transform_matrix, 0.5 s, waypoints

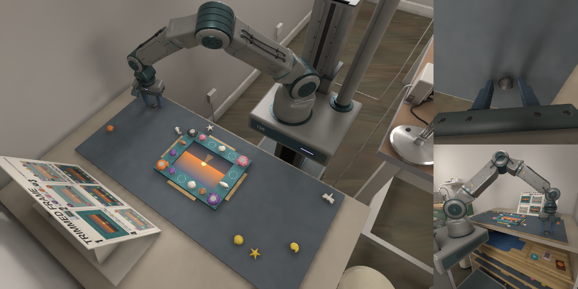R 338 -482 30, 1 0 -100, 42 -91 1, 43. Base. Camera 817 228 864, -45 -37 -82, -59 81 -4
matrix: 0.908 0.418 0.006 0.338 0.418 -0.908 -0.005 -0.482 0.003 0.007 -1.000 0.030; gripper: 0.043
base: 0.000 0.000 0.000

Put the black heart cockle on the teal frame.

matrix: 0.909 0.418 0.007 0.338 0.418 -0.909 -0.005 -0.482 0.004 0.008 -1.000 0.030; gripper: 0.000
